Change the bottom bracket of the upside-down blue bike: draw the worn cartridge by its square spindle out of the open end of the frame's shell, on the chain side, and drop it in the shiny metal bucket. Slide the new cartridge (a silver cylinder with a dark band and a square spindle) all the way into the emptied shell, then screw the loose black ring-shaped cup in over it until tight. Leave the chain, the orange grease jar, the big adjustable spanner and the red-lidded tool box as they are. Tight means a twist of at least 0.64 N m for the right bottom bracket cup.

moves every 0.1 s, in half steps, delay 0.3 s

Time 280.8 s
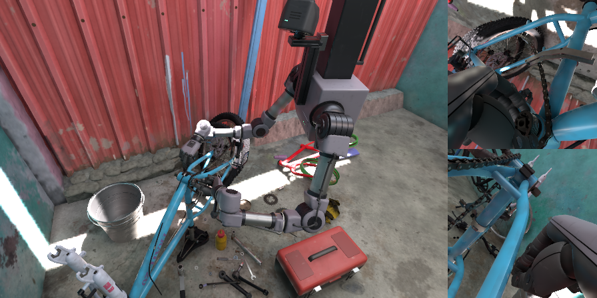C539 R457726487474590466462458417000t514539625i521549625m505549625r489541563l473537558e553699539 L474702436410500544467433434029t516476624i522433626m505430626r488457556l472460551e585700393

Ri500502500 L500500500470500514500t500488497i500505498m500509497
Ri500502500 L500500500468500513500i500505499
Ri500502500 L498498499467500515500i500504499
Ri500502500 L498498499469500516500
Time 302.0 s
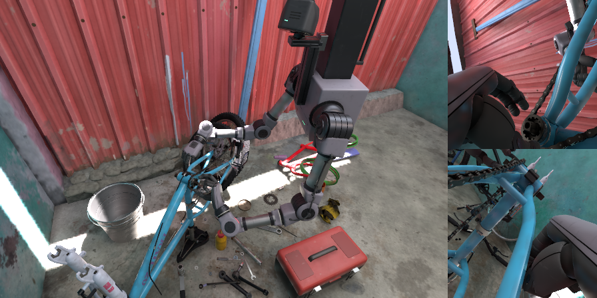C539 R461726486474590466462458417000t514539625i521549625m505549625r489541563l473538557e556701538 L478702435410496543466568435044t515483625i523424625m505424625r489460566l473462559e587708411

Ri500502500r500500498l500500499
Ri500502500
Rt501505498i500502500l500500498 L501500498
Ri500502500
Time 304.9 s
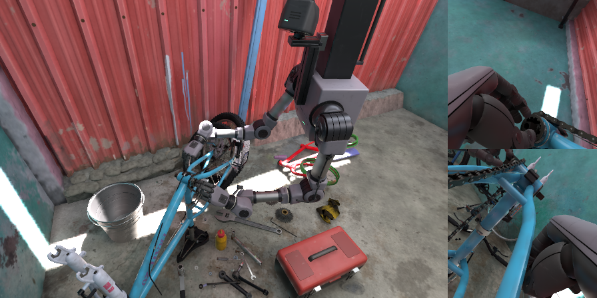C539 R461726486474590466462458417000t514539624i521548625m505549624r489541560l473538555e556701538 L478702435411500545524585547017t515469623i522437625m505436625r489460565l473462559e602712438

Ri500503500 L489500507500498500500
Ri500503500 L486500508499498502500
Ri500503500 L489500507470500514500
Ri500503500 L489500507430500532500m500499501
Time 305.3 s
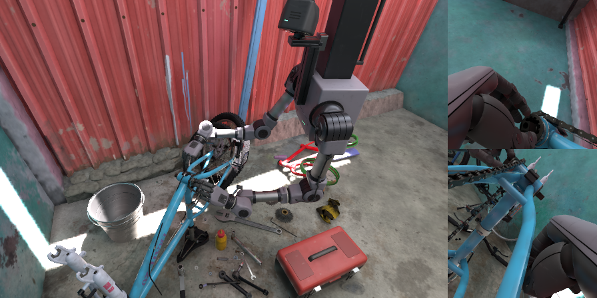C539 R461726486474590466462458417000t514539624i521549625m505549624r489541560l473538555e556701538 L476701435411500545524585547021t515472624i522435625m505436625r489460566l473462560e601712439

Ri500502500 L488500504409500544500i500501500m500498501
Ri500502500 L488500504404502548500t499500500m500497502
L488500504401502549500
L488500504399500548500m500496502
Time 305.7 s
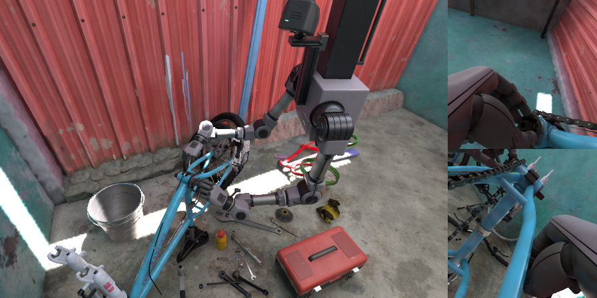C539 R461726486474590466462458417000t514539624i521549625m505549624r489541560l473538555e556701538 L476701436410500543512596524020t516471624i522435625m505437624r489460566l473462560e597712434

L488498504399500548500
L488498504401502549500
L488500504402502547500m500495503
L488498504401500549500m500494503
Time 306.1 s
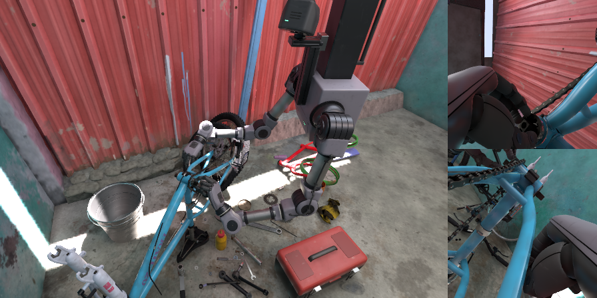C539 R461726486474590466462458417000t514539624i521549625m505549624r489541560l473538555e556701538 L476702436410500543474580446020t515471624i522435625m505437624r489460566l473462560e586709414

Ri500503500 L488498504401500549500
Ri500503500 L488498504401500549500m500493504
Ri500503500 L490498505402500547500i500500501m500492504
Ri500503500 L490498505404500548500
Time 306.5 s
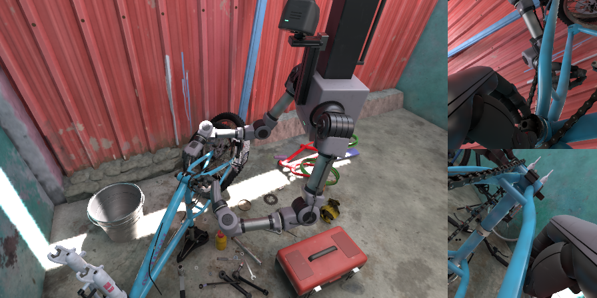C539 R461726486474590466462458418000t514539624i521548625m505549624r489541560l473538555e556700538 L476702436410500544456510411020t515471624i522435625m505438624r489460566l473462560e585704400

Ri500503500 L490498505401500549500t499499500m500491504
Ri500503500 L489498507404500548500m500490504
Ri500503500 L487498506403500550500
Ri500503500 L489498507403500550500t500499500m500489504
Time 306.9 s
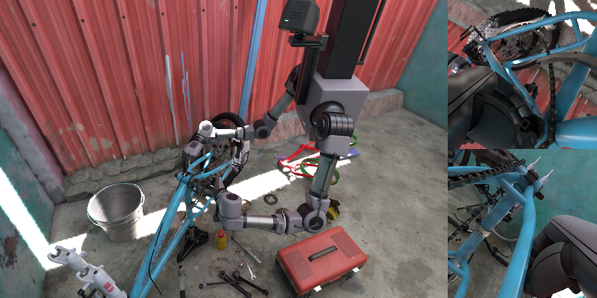C539 R461726485474590466462458418000t513539624i521548625m505549624r489541560l473538555e556700538 L476702436410500544464442427020t515472624i522436626m505438624r489460566l473462560e586700393

Ri500503500 L489498507403500550500i500499500
Ri500503500 L489496507403500550500m500489505
Ri500503500 L489496507434498534500m500489505
Ri500503500 L489496507472498515500m500488505
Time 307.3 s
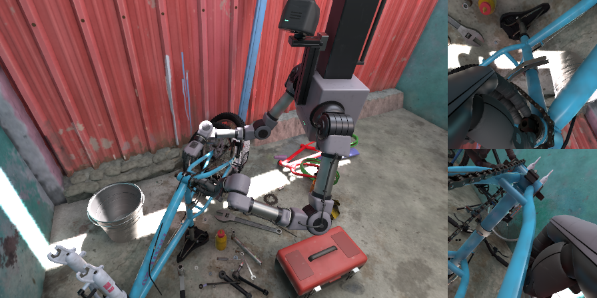C539 R461726485474590466462458418000t513539624i521548625m505549624r489541560l473538555e556700538 L476702435411500545499400498020t514472625i522436626m505437624r489460566l473462560e591702394

Ri500502500 Lt501499500
Ri500502500 L486498503499500502500
hold
L488498504m500488505
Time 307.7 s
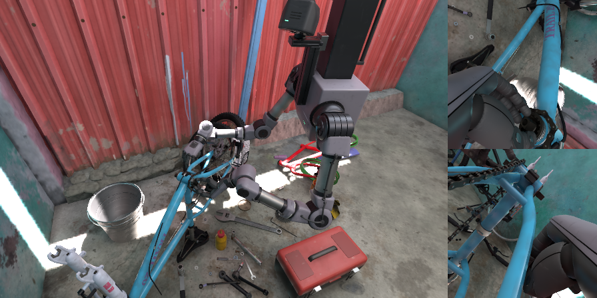C539 R461726486474590466462458417000t514539624i521549625m505549624r489541560l473538555e556700538 L476702436410501544517409537020t514471624i522435626m505436625r489460566l473462560e594705400

L494498501m500487505
L505498496t500501500i500500499
L509500494512500496500t500501500
L505500496530500486500m500497500
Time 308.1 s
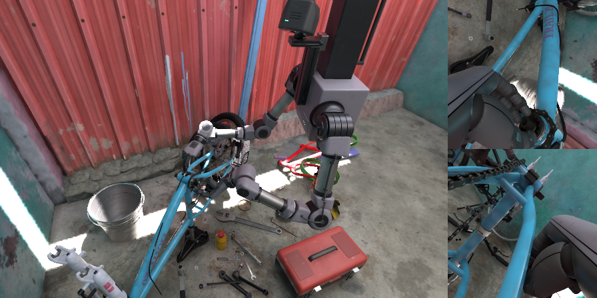C539 R461726486474590466462458417000t514539624i521549625m505549624r489541560l473538555e556700538 L476702436410501545517409537020t515470624i522435626m505436626r489460566l473462560e595705400

L503500499555500473500m500508497
L501502498578500462500i500500501m500510496
L501500498589500457500
L501500498591500456500
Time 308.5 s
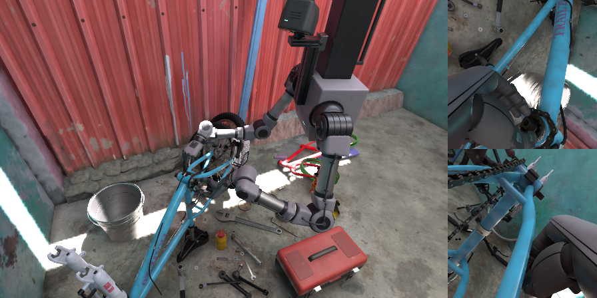C539 R461726486474590466462458417000t514539624i521549625m505549624r489541560l473538555e556701538 L477702435410500544507401515025t515471624i522435625m505427628r489460566l473462560e593701393

Ri500503500 L501500498593500454500
Ri500503500 L501500498595500454500m500501500
Ri500503500 L500500500594500455500
Ri500503500 L502502501591500456500
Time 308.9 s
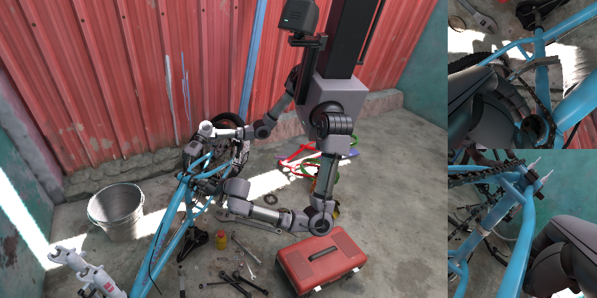C539 R461726486474590466462458417000t513539624i521549625m505549624r489541560l473538555e556701538 L477702435410501544475418449021t515471624i522435626m505434625r489460566l473462560e589698389

Ri500503500 L502502501594500455500
Ri500503500 L502502501593500457500
Ri500502500 L502502501593500457500
L502502501591498456500
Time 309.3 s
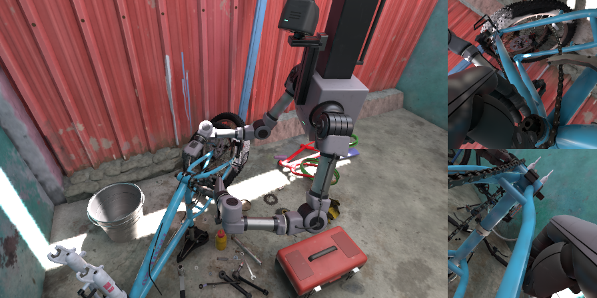C539 R461726486474590466462458417000t514539624i521549625m505549624r489541560l473538555e556701538 L477701435410501544456483412021t515471624i522435626m505435626r489460566l473462560e587702396

L501502503590498455500
L502502501593500454500
Ri500503500 L502502501595500454500
Ri500503500 L502502501593498454500
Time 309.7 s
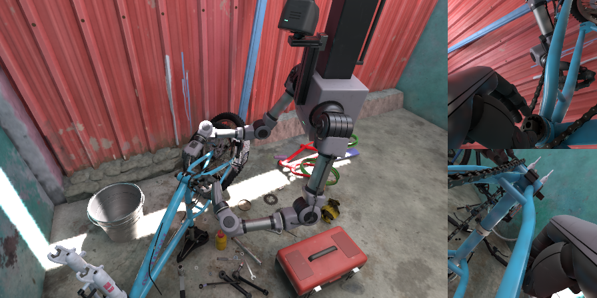C539 R461726486474590466462458417000t513539624i521549625m505549624r489541560l473538555e556701538 L477701435410500544462549422021t515471624i522435626m505435626r489460566l473462560e586706405

Ri500503500 L503500502591498456500
Ri500503500 L503502502591498456500
Ri500502500 L502502501593498454500
L502500501593498454500
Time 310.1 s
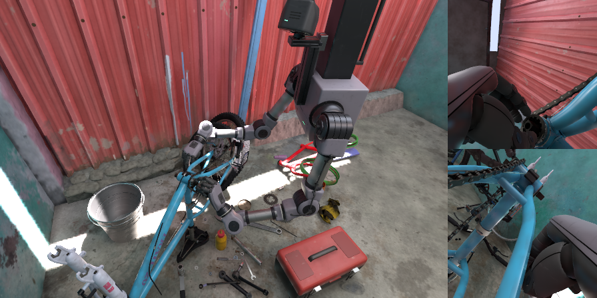C539 R461726486474590466462458417000t513539624i521549625m505549624r489541560l473538555e556701538 L477701435411500545493599485021t515471624i522435626m505435626r489460566l473462560e592711423

L503500502562500468500
L503500502525500487500
L497498501
L491498504500498500500
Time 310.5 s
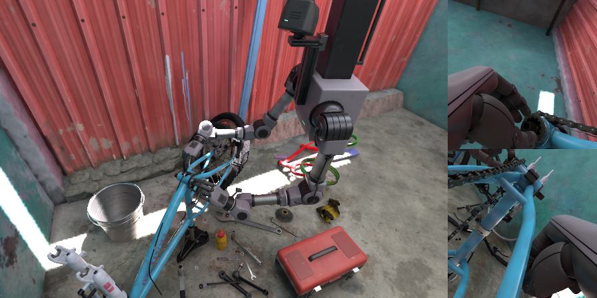C539 R461726486474590466462458417000t513539624i521549625m505549624r489541560l473538555e556701538 L477701435411500545521588542021t515471624i522435626m505435626r489460566l473462560e600712436

Ri500503500 L487500506
Ri500503500 L486500508
Ri500503500 L486502508470500514500
Ri500503500 L486502508429500534500
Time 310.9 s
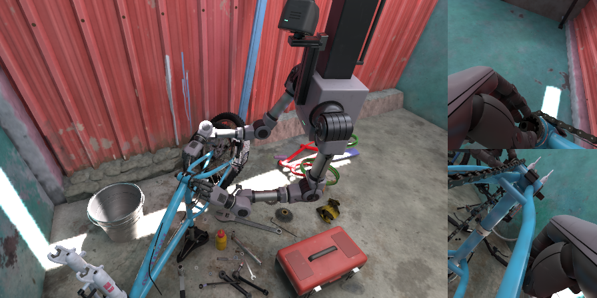C539 R461726486474590466462458417000t513539624i521548625m505549624r489541560l473538555e556701538 L476701435410499544523585547021t515471625i522435626m505436625r489460566l473462560e600712439

Ri500503500 L487500506409500544500
Ri500503500 L486500508403500545500t499500500i500500499
Ri500503500 L486500508401500544500
Ri500503500 L486500508399502548500m500499502
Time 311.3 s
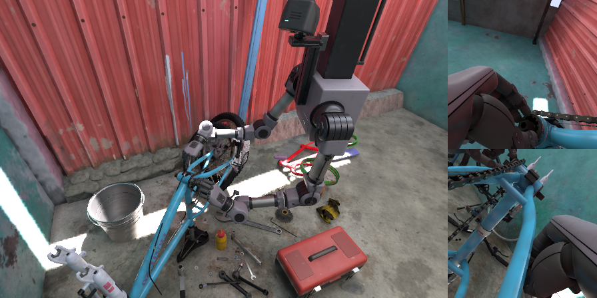C539 R461726486474590466462458417000t513539624i521549625m505549624r489541560l473538555e556700538 L476701436410499544502600507021t516471624i522435626m505436625r489460566l473462560e593712430

Ri500503500 L487500506399502548500
Ri500503500 L485500505399500548500t499497499i500499500m500498501
Ri500503500 L485500505402500547500t500492498i500502500m500501500r500500498l500500498
Ri500503500 L485500505399502548500t500487496i500504499m500503499r500500497
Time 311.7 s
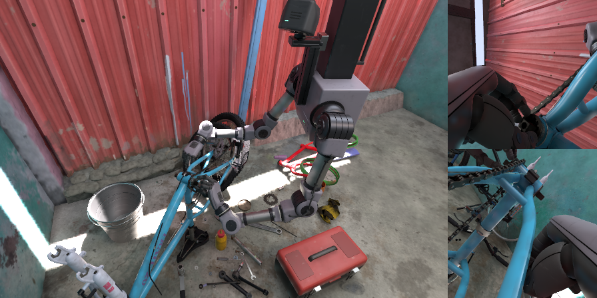C539 R461726486474590466462458418000t513539624i521549625m505549624r489541560l473538555e556700538 L476701436410499544473580446021t516472624i522435625m505436624r489460566l473462560e587710418

Ri500503500 L487500506401500549500t501485496i500506499m500504499l500500497
Ri500503500 L487498506401500549500r500500497
Ri500503500 L489498507401500549500r500500497l500500498
Ri500503500 L489498507401500549500t502488496i500504499l500500498
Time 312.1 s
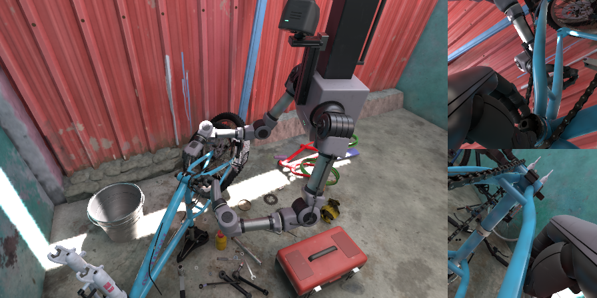C539 R461726485474590466462458418000t513539624i521548625m505549624r489541560l473538555e556700538 L476702436410500544456501410018t514470624i522435624m505439623r489460564l473462558e584704401

Rt501503498i500503500 L487498509401500549500t502490498m500499501r500500497l500500498
L487498509403502550500t502491498i500503500m500498501l500500498
L489498507401502549500t502491498r500499497l500499498
Ri500504500 L489498507404500548500t501492498i500502500r500499497l500499498
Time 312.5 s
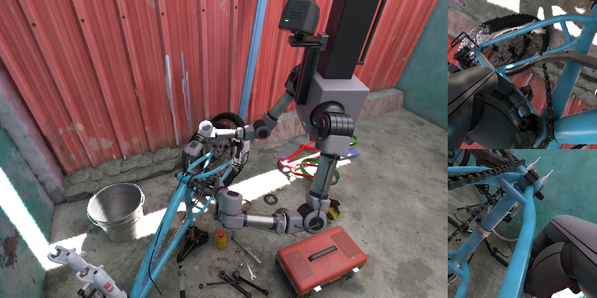C539 R461726485474590466462458418000t513539624i520548625m505549624r489541560l473538555e556700538 L476702436410501544470427439018t514470624i522435624m505440623r489460560l473462555e587700392

Ri500504500 L487498509403500550500t501493499m500498501l500499498
Ri500504500 L487498509404500548500t501494499i500501500r500499499
Ri500504500 L489498507429500534500l500499499
Ri500504500 L489498507470500514500t500495499m500498501r500499501l500499500
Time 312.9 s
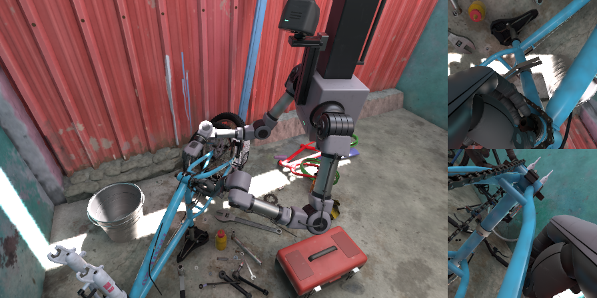C539 R461726485474590466462458418000t514538623i520548625m505549624r489541560l473538555e556700538 L476702436410500544503400506019t515471624i522435625m505439623r488459557l473461553e591702395

Ri500503500 L487498506493500503500t499496499i500501500m500497501r500500502l500500501
Ri500503500 Lt500497499r500501502l500500502
Ri500503500 Li500500501r500501502l500501502
Ri500503500 L495498504499500502500t500496499i500501500m500498501
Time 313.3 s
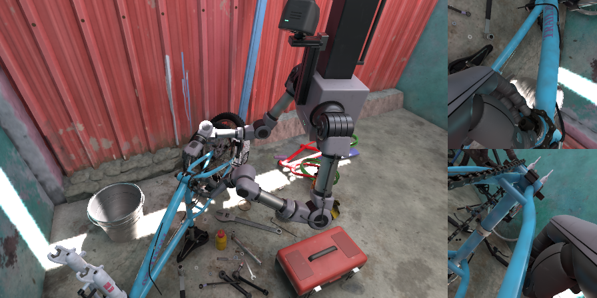C539 R461726485474590466462458418000t514539623i521548625m505549624r489541560l473538555e556700538 L476702436410500544518408536019t515470624i522435625m505438624r488458558l472461552e594705400

Ri500503500 L507498497t501492498i500502499m500500501
Ri500503500 L509500496513500494500m500501500r500499499l500499499
Ri500503500 L508502495530500486500t500495499i500503499r500499498l500499498
Ri500503500 L504500498552500474500t499506502i500499501m500498501r500501506l500501505
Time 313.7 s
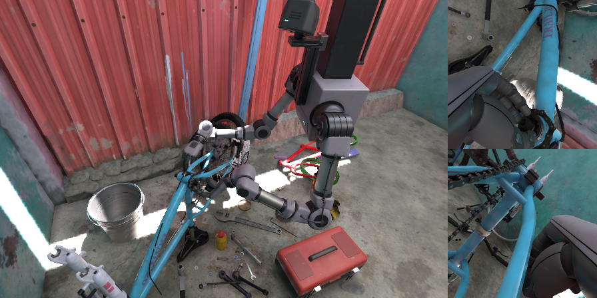C539 R461726486474590466462458417000t514539623i521548625m505549624r489541560l473538555e556701538 L476701436410500544518409537019t515470624i522434625m505437624r488459559l473461554e594705400

Ri500503500 L501500498577502461500t499508502r500501506l500501505
Ri500503500 L499500497565502468500t499507502
Ri500503500 L500500496530500486500t500503500r500501503l500500503
Ri500503500 Lr500501502l500501502
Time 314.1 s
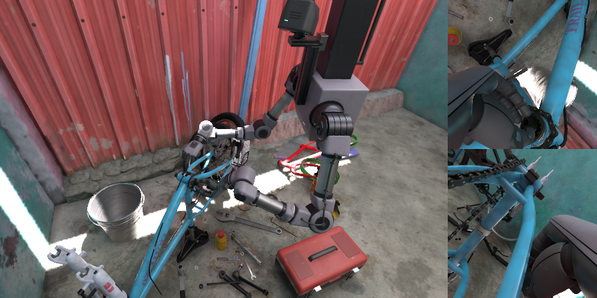C539 R461726486474590466462458417000t514539623i521548625m505549624r489541560l473538555e556701538 L477702436410500544499400499018t515469624i522435625m505436625r489459563l473462557e592700392

Ri500503500 Lt500499500
Ri500503500
Ri500503500
Ri500503500
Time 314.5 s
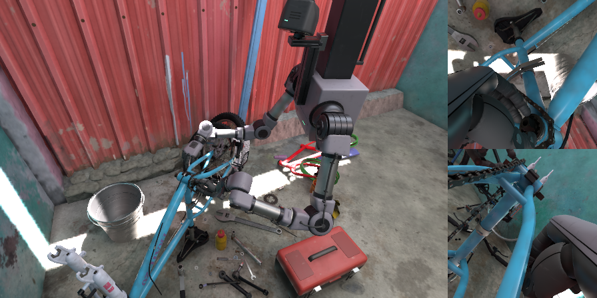C539 R461726486474590466462458417000t514539623i521549625m505549624r489541560l473538555e556701538 L477701435410500544493401485021t515472624i522435625m505435625r489460566l473462560e591699390

Ri500503500 L504500498
Rt501504499i500503500 L506500499507500497500
Ri500503500 L503500499520500491500
Ri500503500 L501500498541500481500
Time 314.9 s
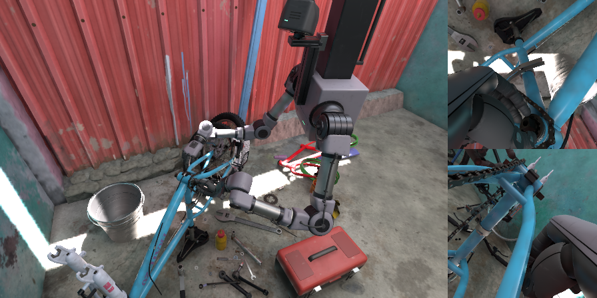C539 R461726486474590466462458417000t514539623i521549625m505549624r489541560l473538555e556701538 L477701435410500544493401485021t515471625i522435625m505435625r489460566l473463560e591699390

Ri500503500 L500500500565500468500
Ri500503500 L500500500582500459500
Ri500503500 L502500501589500457500
Ri500503500 L502500501590500458500
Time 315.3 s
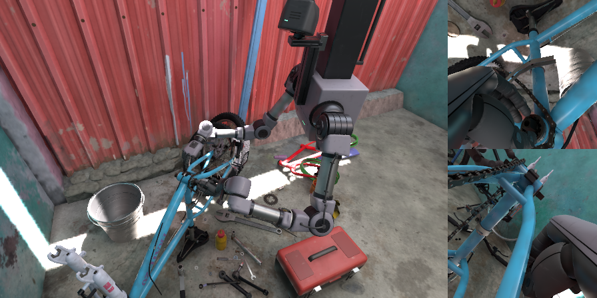C539 R461726486474590466462458417000t514539623i521549625m505549624r489541560l473538555e556701538 L477701435410500544482409464021t515471625i522435625m505435625r489460566l473463560e591698389

Ri500503500 L500502500590500458500
Ri500503500 L500502500588500458500
Ri500502500 L502502501589500457500
L502500501588500458500
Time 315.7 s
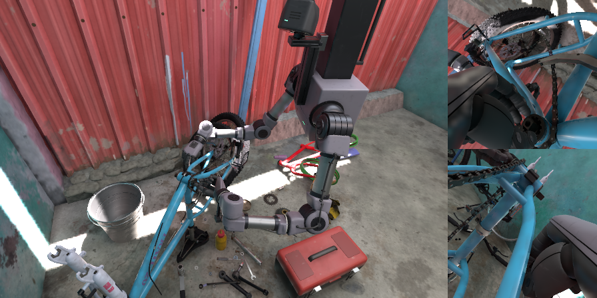C539 R461726486474590466462458417000t514539623i521549625m505549624r489541560l473538555e556701538 L477701435410500544458469415021t515471625i522435625m505435625r489460566l473463560e587701394

L502500501590498458500
Ri500503500 L501502503590498458500
Ri500503500 L501502503588500458500
Ri500503500 L502502501589500457500
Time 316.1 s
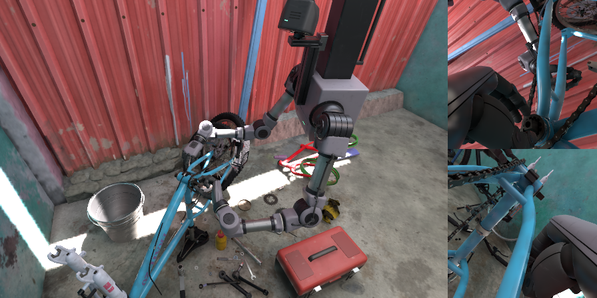C539 R461726486474590466462458417000t514539623i521548625m505549624r489541560l473538555e556701538 L477701435410500544460543419021t515471625i522435625m505435625r489460566l473463560e587706405

Ri500503500 L502502501589500457500
Ri500503500 L503500502589498457500
Ri500503500 L503500502589498457500
Ri500503500 L502500501589500457500
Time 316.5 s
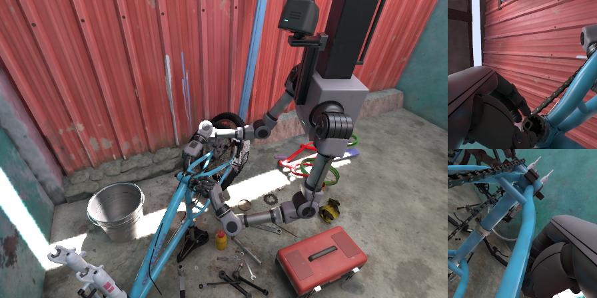C539 R461726486474590466462458417000t514539623i521549625m505549624r489541560l473538555e556701538 L477701435411500545483593467021t515471625i522435625m505435625r489460566l473463560e590710419

Ri500502500 L502500501589500457500
Ri500502500 L502500501572498465500
L503500502535498482500
hold
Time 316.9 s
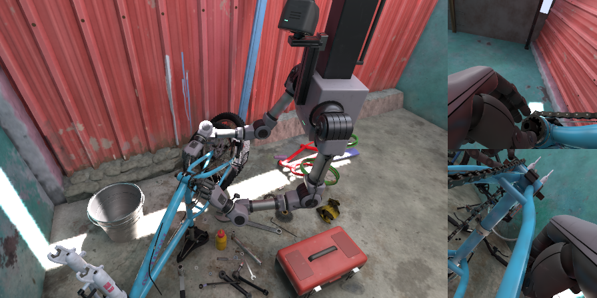C539 R461726486474590466462458417000t514539623i521549625m505549624r489541560l473538555e556701538 L477702435411499545517593534021t515471625i522435625m505435625r489460566l473463560e599712435

hold
hold
Ri500503500 L495498504497500501500
Ri500503500 L490498505
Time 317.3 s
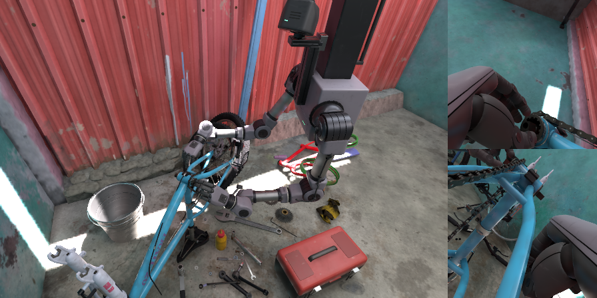C539 R461726486474590466462458417000t514539623i520548625m505549624r489541560l473538555e556701538 L477702435410500544523585548021t515471625i522435625m505435625r489460566l473463560e602712439

Ri500503500 L485498505
Ri500503500 L487500506493500503500
Ri500503500 L487502506458500518500
Ri500503500 L487500506422500538500
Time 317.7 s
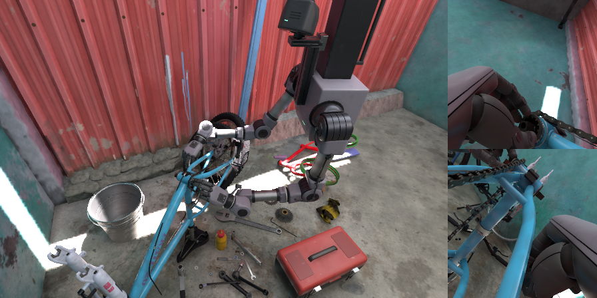C539 R461726486474590466462458417000t514539623i521548625m505549624r489541560l473538555e556701538 L476701435410500544523585547021t515472625i522435625m505436625r489460566l473463560e600712439

Ri500502500 L488498504405502546500
L488498504401502549500t500500499
Ri500503500 L488500504401500549500m500498502
Ri500503500 L488500504401500549500t499499499
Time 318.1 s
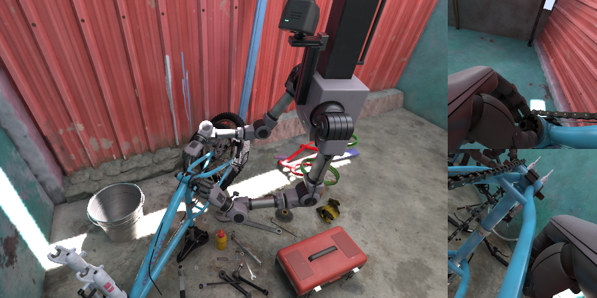C539 R461726486474590466462458417000t514539623i521548625m505549624r489541560l473538555e556700538 L476701436410500544501600502021t515471625i522435625m505436624r489460566l473463560e593712428

Ri500503500 L487500506402502547500
Ri500503500 L488500504399502548500m500496503
Ri500503500 L488500504399500548500
Ri500503500 L487500506402500547500m500495503
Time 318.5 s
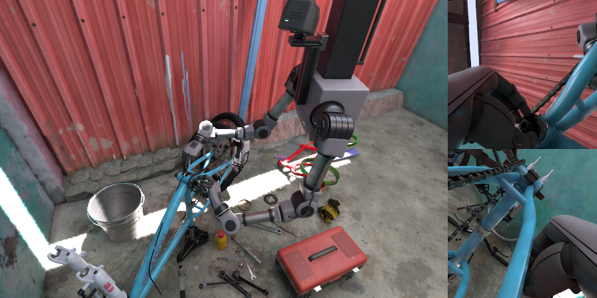C539 R461726486474590466462458417000t514539623i521548625m505549624r489541560l473538555e556701538 L476701436410500544468570436021t515472624i522435625m505437624r489460566l473463560e585708413

Ri500503500 L487500506401500549500
Ri500503500 L488500504402500547500t500498501m500494504
Ri500503500 L486500503401500549500i500501501m500493504
Ri500503500 L486500503402500547500
